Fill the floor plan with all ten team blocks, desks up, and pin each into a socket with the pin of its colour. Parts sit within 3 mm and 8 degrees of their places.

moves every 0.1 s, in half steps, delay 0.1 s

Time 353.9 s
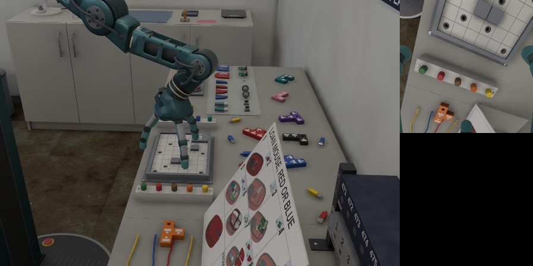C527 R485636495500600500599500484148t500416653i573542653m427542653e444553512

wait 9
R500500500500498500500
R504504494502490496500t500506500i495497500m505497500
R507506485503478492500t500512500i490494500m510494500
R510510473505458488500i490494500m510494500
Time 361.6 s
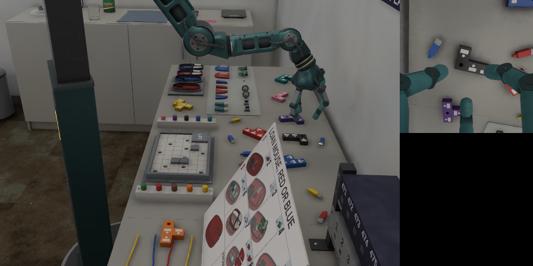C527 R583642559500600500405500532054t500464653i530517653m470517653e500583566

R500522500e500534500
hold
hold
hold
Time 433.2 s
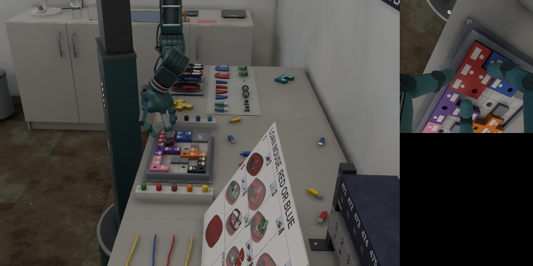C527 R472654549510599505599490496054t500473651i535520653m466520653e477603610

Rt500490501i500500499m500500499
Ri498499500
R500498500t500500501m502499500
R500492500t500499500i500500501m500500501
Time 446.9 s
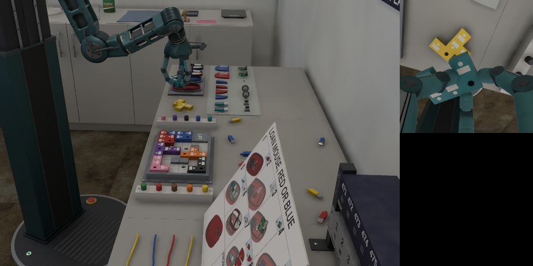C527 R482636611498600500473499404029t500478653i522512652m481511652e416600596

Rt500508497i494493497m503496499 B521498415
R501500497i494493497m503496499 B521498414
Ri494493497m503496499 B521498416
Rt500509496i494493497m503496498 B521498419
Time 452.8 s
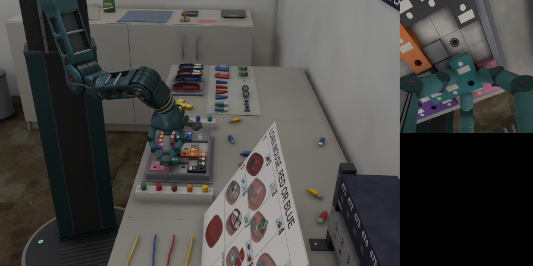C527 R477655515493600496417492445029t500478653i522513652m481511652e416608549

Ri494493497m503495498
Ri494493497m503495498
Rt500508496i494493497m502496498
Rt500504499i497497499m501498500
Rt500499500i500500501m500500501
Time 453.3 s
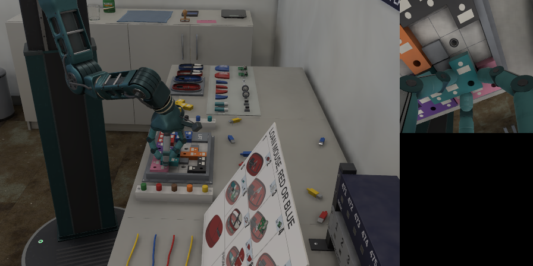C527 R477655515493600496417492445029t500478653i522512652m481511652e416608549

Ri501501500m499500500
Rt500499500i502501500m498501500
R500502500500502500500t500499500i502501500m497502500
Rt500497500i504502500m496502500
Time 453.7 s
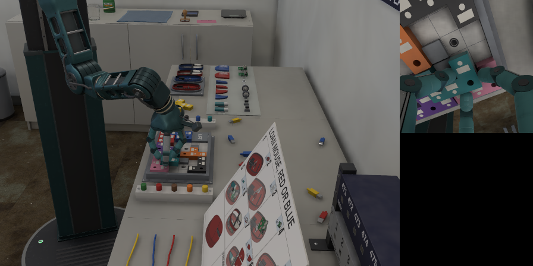C527 R477655515493600496417492445032t500476653i523513652m480511652e416608549

Rt500493499i507504500m493504500
Ri507504500m493504500
Rt500497499i506504500m494504500
Rm497502500
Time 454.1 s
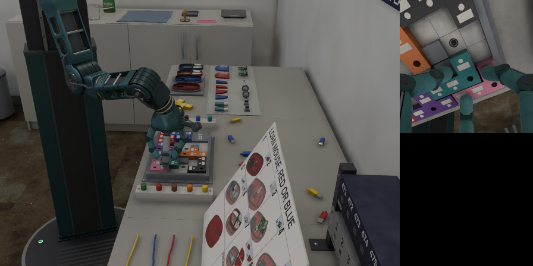C527 R477655515493600496416492446046t500469653i528516652m474515652e416608549

R500496500
R500488500m501499500
R500486500i498499500
Ri496498500m502499500
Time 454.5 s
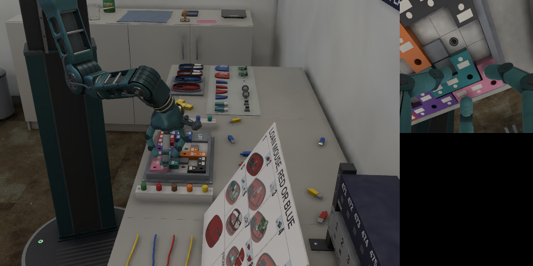C527 R477654515493600496416492446049t500470652i531518652m473516652e416608549

Ri495497500
hold
Rt500498500i500500501m499501500
R500496500t500493500i506503500m494504500
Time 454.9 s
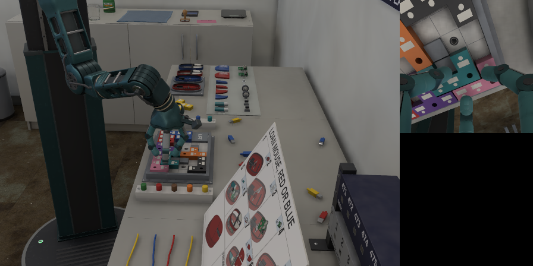C527 R477653515493600496416492446044t500470652i526515652m474515652e416608549

R500488500t500492500i507504500m493504500
R507480509500498500500
R515476526500496500500t500497500
R527480550500492500500m498501500
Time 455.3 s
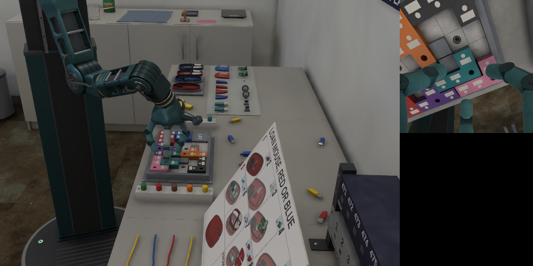C527 R478650516493600496417492445059t500462652i533519652m468519652e417608549

R538486576502488501500
R544494598502486501500
R545498612500486500500
R540502618501486498500
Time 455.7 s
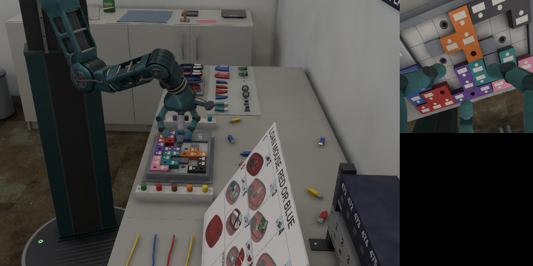C527 R486648534493600495422491438061t500461652i533519652m466519652e420608553

R533502620503484499500
R526500621503484499500
R519500622503484497500
R509500625503484497500
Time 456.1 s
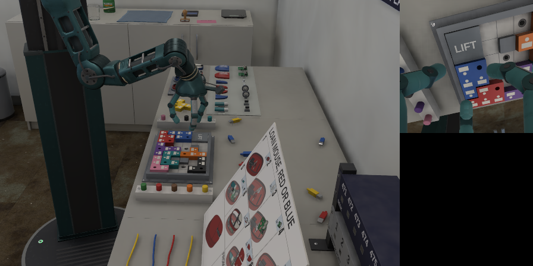C527 R493648561494600495430492429061t500461652i533519652m466519652e422608561

R501500624503484497500
R491500622503484497500
R484500623503484497500
R478500621503484497500
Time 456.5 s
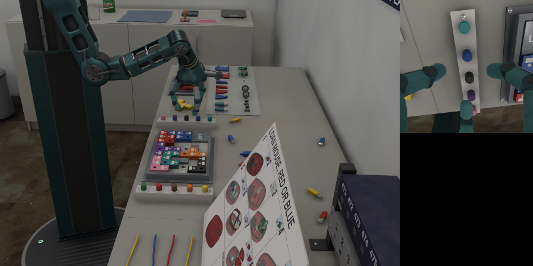C527 R492648588496600496439494421061t500461652i533519652m466519652e421608568

R472498620505484498500
R467500610506486496500
R470504594506488496500
R477514566505492498500
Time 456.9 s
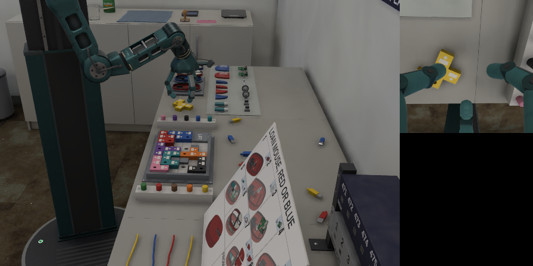C527 R486648613499600498448498414061t500461652i533519652m466519652e419609575

R486526540504494500500
R492534518
R498534506
R500526500
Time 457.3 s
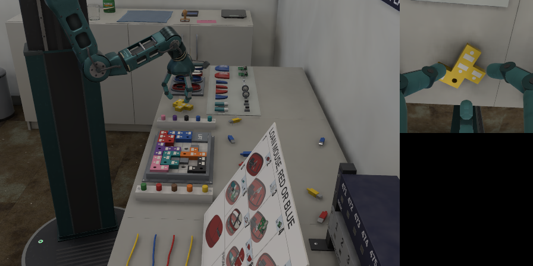C527 R483654621499600500452499412061t500461652i533519652m466519652e417609577

R499518497
R501510498
hold
R500500500
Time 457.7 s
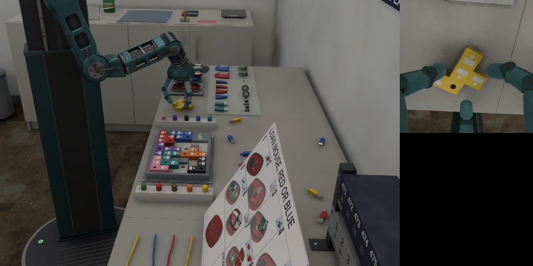C527 R483658621499600500452500412061t500461652i533519652m466519652e416609576

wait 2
R502508501t500506500i495497500m505497500
R502520501t500511500i490494500m510494500
R503522499t500512500i490494500
R501514498t500512500i490494500m510494500
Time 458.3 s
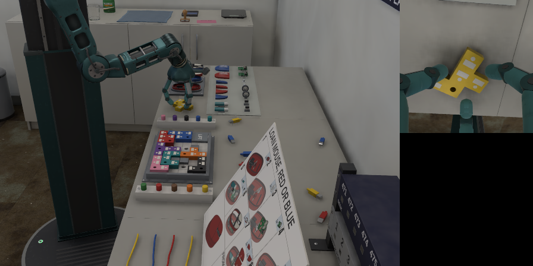C527 R483660621500600500452500413052t500466652i530517652m470517652e416609576

R500506500t500502500i499499500m502499500
Rt500503499i495497498m505497498
Rt500506497i491495496m508495496
Rt500509497i489494496m510494496
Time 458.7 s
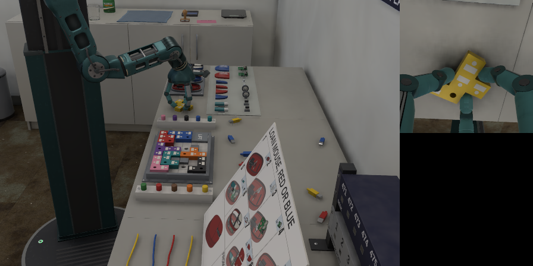C527 R484662621500600500452500412036t500474652i522513652m477513652e416609576

Rt500508497i492495497m507496497
Rt500510497m507496498
R500500500i493496497m506496498
R500496500i494495497m506496498
R500490500
R502476501t500509496i494495497m506495497
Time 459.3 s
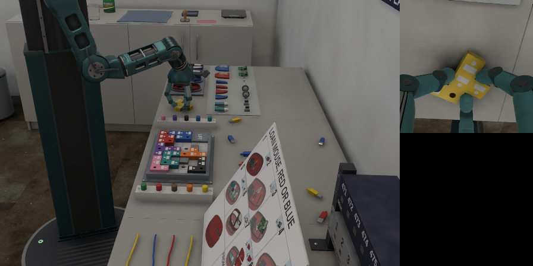C527 R484661621500600500452500412031t500474652i520511651m480512651e416609576

R502462501i494495497m506495497
R503454499499498497500i494495497m505495497
R504450495497496497500i494494497m505495497
R516454483491490490500i495494498m505495498
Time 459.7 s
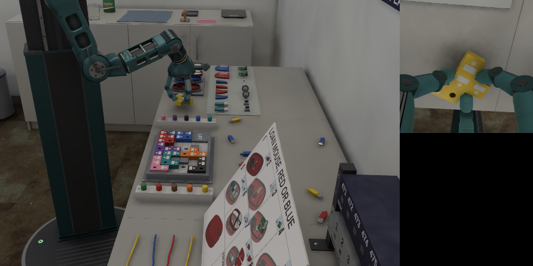C527 R484654621500600500452500412031t500474652i520511651m480512651e417609577

R532464465484480480500i495494498m505494498
R548474446475466470500i495494498m505494498
R563482431463454463500i495493497m505494497
R566486424453446463500i495493497m505494498
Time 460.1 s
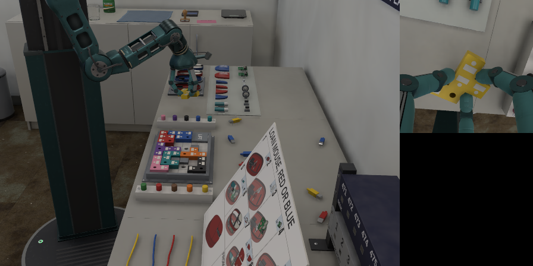C527 R491646613516598490466496406031t500474652i520511652m480512651e419608577

R563484420445442466500i495493497m504494498
R557484424441438471500i495493497m504494497
R552488426438436477500t500510496i496493497m504493497
R544492430438434483500i496493497m504493497
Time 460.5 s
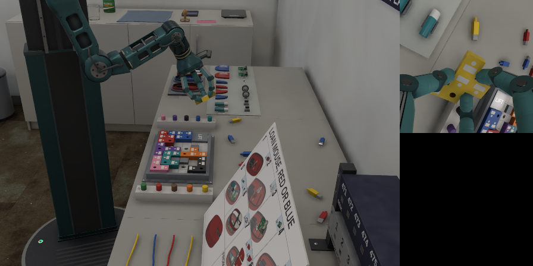C527 R506642596549581468503462407031t500474652i520511652m480512651e419608575

R536496433437432489500i496493498m504493498
R526500437439430496500i496493498m504493498
R519504443440430503500i496493498m503493498
R513506447442430509500i496493497m503493497
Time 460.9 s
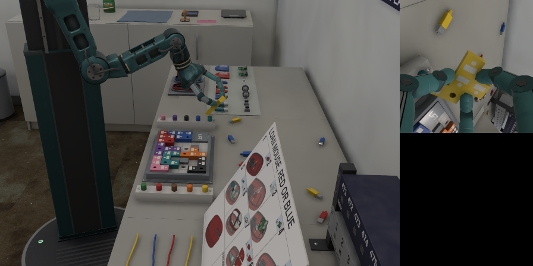C527 R515641581573560467537425445031t500474652i520511652m480512651e418609572

R507510453444428514500i496493497m503493497
R499512456445428518500i496492497m503493498
R493512458447430524500i497493497m503493498
R487508458452430528500i497492497m503493498
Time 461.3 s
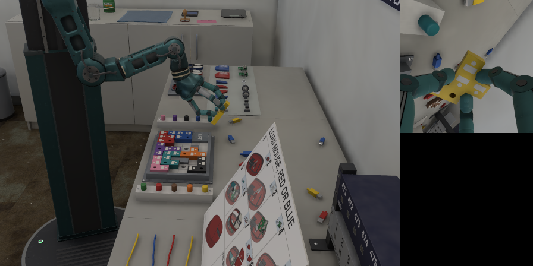C527 R517643570581557485558419506031t500474652i520511651m480512651e417610570

R483504458455432531500i497492497m503493498
R475502457455434535500i497492498m503493498
R465500455458434539500i497493498m503493498
R453500450462436545500i497493498m503493498
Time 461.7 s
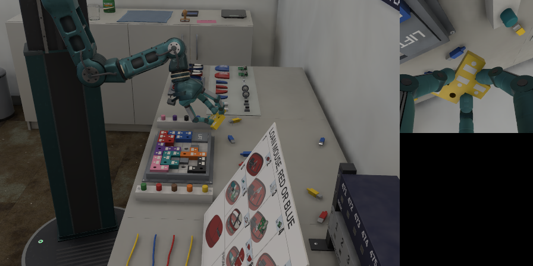C527 R512645561569573502556445562031t500474652i520511651m480512651e418609567

R442502448464438550500i497492498m502493498
R431506448469442554500i497492498m502493498
R423508446474444558500i497492498m503493498
R427512452480452553500i497492498m503493498
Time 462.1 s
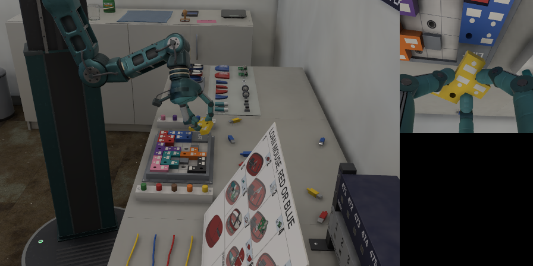C527 R499646550536593505532483593031t500474652i520511651m480512651e421608565

R440516462487464542500i497492498m502493498
R458522476490476528500i497492498m502493498
R479526489496488516500i497492498m502493498
R493524497i497492498m502493498
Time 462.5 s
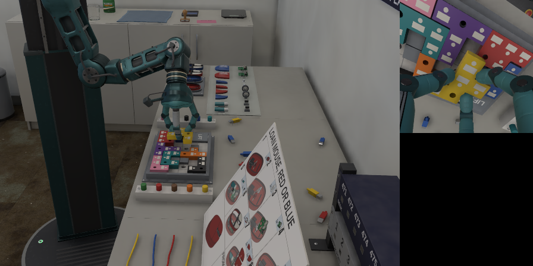C527 R485649541504600500507500600031t500474652i520511651m480512651e420609564

R498516499i497492497m502493498
R500510500i497492497m502493498
Ri497492497m502493498
Ri497493498m503493498
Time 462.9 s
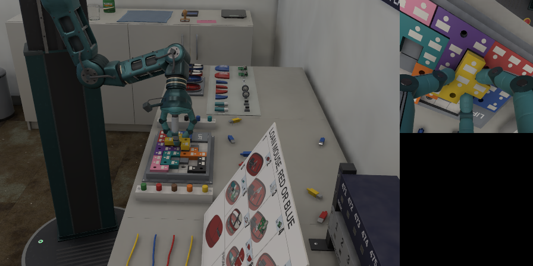C527 R484653541501600500505500600031t500474652i520511651m480512651e420609564

Ri497493498m503493498
Ri497493498m502493498
Ri497492498m502493498
R498502499498500499500i497493498m502493498
R498504499i497493498m502493498
R500504500i497492498m502493498
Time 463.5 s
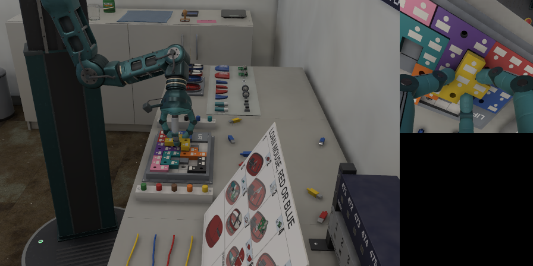C527 R484654540501600499505501600031t500475652i520511651m480512651e419609564

R500504500t500510496i497492498m502493498
R500506500i497492498m502493498
Ri497492498m502493498
R500502500i497492498m502493498
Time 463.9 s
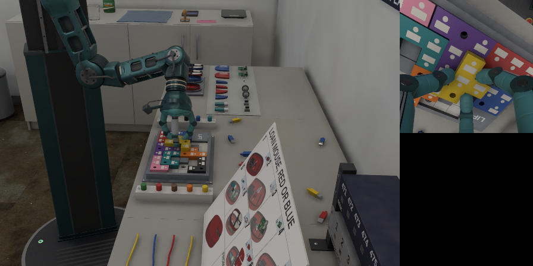C527 R484655540501600499505501600031t500475652i520511651m480512651e419609564

Ri497492498m502493498
Ri497492498m502493498
Ri496494498m503494498
Rt500505498i499497499m501497499
Rt500499500i501500500m499500500
hold
Rt500499500i502501500m498501500
Rt500499500i502501500m498501500
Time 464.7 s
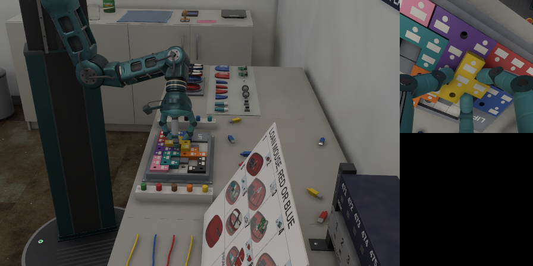C527 R484655540501600499505501600034t500473652i521512652m479512651e419609564

Rt500498500i503502500m497502500
hold
Ri503502501m497501501
Rt500499500i503502501
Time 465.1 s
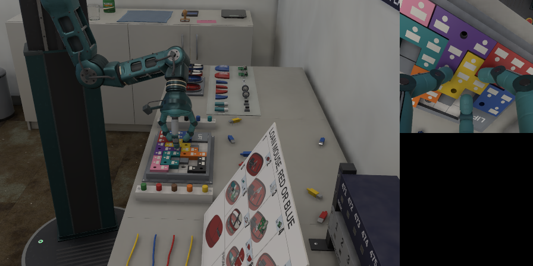C527 R484655540502600499505501600039t500471652i523513652m476514651e419609564

Rm498501501
R500496500
R500488500i502501500
R500488500
R500494500
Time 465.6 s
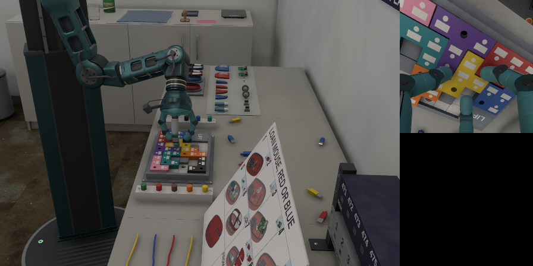C527 R484654540502600499505501600043t500470652i526515652m474515652e419609564

hold
hold
Rt500499500m499501500
R498494499t500495500i504502500m495503500
R497486497
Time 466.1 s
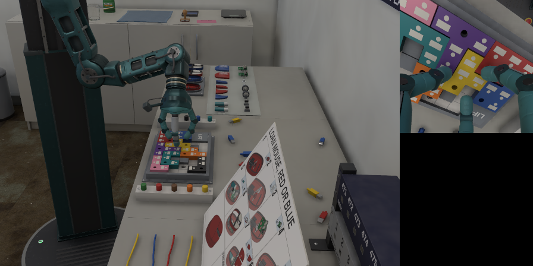C527 R484653540502600499505501600044t500469652i526515652m474515652e420609564

R494480484500504500500
R487476469500510500500
R473480445501520503500
R460484423501528503500
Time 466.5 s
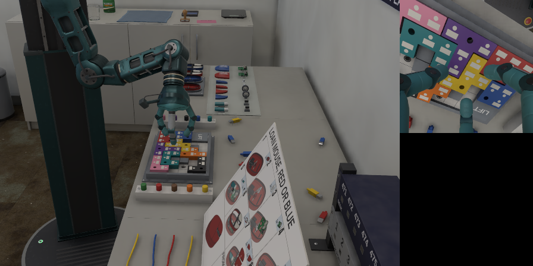C527 R482648536501600499510501599053t500465652i530517652m469518652e420609563

R453488409500532500500
R447492404500534500500
R446494411499532502500
R454492423498528499500
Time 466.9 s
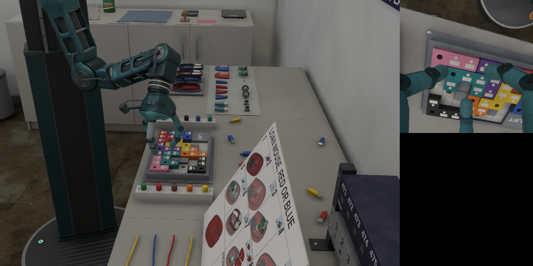C527 R471646516501600500534500594054t500465652i530517652m469518652e419609557

R466494445498520499500
R479496467498514499500
R489498485
hold
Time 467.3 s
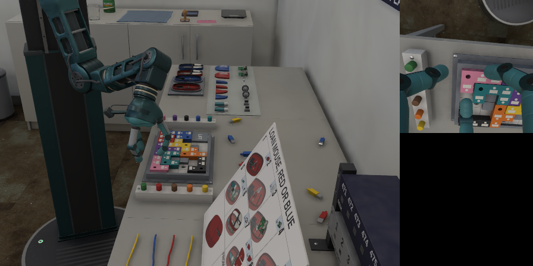C527 R464645505502600499547500588054t500465652i530517652m469518652e418608553

hold
hold
B503500500
B511500501
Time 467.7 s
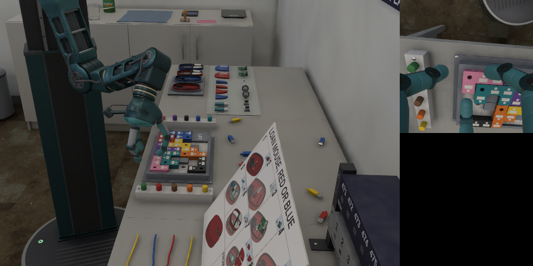C527 R464645505501600499547500588054t500465652i530517652m469518652e418608553

B524500502
B536500502
B546500503
B554500503
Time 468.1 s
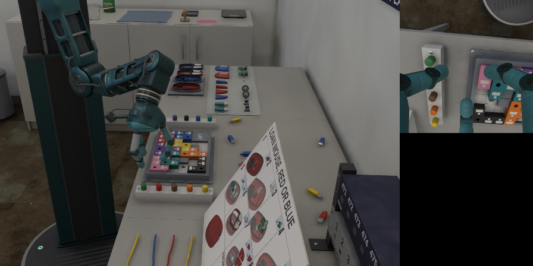C527 R468645495502600499546501589054t500465652i530517652m469518652e421608544

B560500504
B563500504
B563500505
B562500505
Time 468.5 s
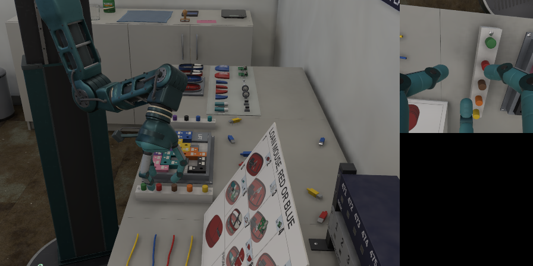C527 R477645470501600499545500589054t500465652i530517652m469518652e429608520

B558500505
B550500504
B540500503
B529500502
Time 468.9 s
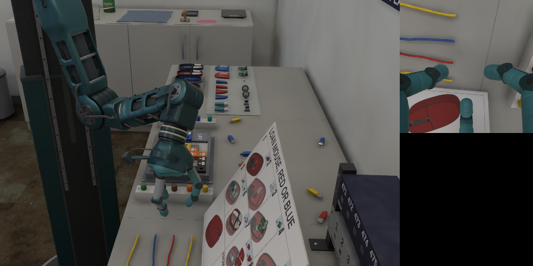C527 R487645448501600499544500590054t500465652i530517652m469518652e438608497

B518500501
hold
hold
R497500492500508500500 B500500500
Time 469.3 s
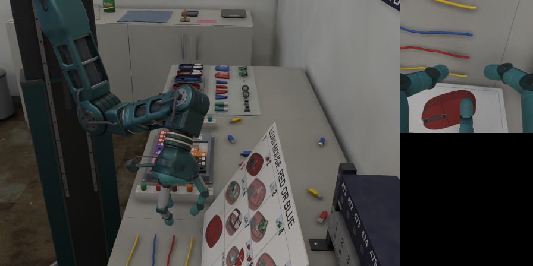C527 R489645442501600499544500590054t500465652i530517652m469518652e441608489

R495502473502516501500
R490508445502528501500
R485510421501540503500
R477508406501550503500
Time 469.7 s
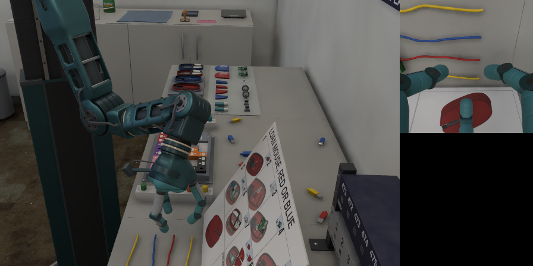C527 R487646434501600500558499582054t500465652i530517652m469518652e443607485

R469504398501554503500
R464502396499554502500
R464504400498550499500
R468508415498540499500
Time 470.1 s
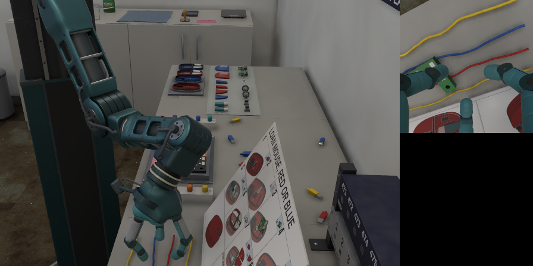C527 R480647412499600501585500552054t500465652i530517652m469518652e450600470

R473514437498528499500
R483522464497518501500
R493528486497508501500
R497528497
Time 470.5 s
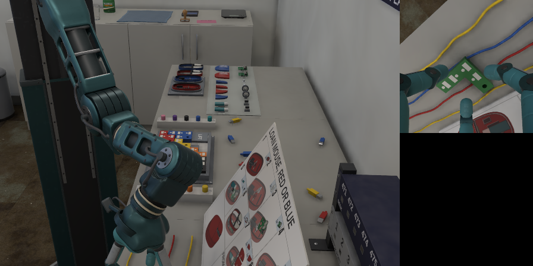C527 R475651400500600500594500535054t500465652i530517652m469518652e451593458

R500528500
R500522500
R500514500
hold
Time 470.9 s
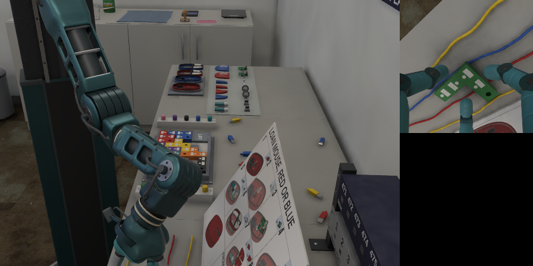C527 R475657400500600500594500535054t500465652i530517652m469518652e452593458

hold
hold
R502514501t500505500i496497500m504497500
R502526501t500511500i491495500m509495500
R502522501t500512500i490494500m510494500
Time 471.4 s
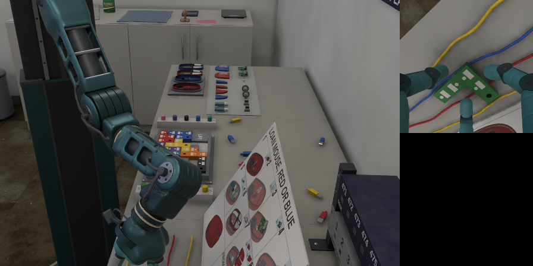C527 R475658400500600500594500535053t500466652i530517652m470517652e452592458

R502510501t500511500i490494500m510494500
Rt500503499i497498499m504498499
Rt500505498i494496497m507496497
Rt500506497i492496496m509495496
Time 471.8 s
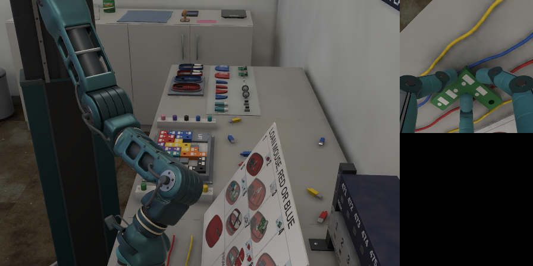C527 R476661400500600500594500535030t500477653i520512653m479512653e452592457

Rm508495496
Ri494497498m507496497
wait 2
R498494499
R498484499
